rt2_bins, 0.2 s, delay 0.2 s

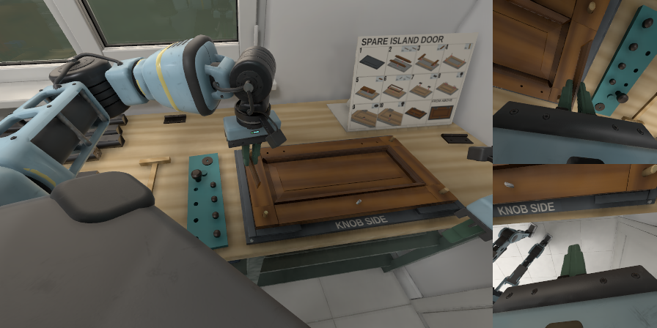R 522 -203 90, 0 1 -100, 78 -63 -1, 0. L 461 214 97, 0 1 -100, -76 65 1, 11. Base. Head 34 49. Camera 195 44 439, 54 37 -75, 57 -82 0

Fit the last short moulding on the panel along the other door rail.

0 128 128 128 128 128 128 255 130 119 116 128 128 123 255 128 128 128 128 128
